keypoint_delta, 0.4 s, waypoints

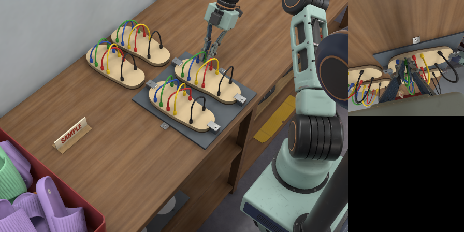R 122 1123 1099, -28 88 -38, 79 -1 -61, 11. Base. Camera 1191, 0 80 60, 100 0 0

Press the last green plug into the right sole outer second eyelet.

R500509500508500494492501506 B500500500
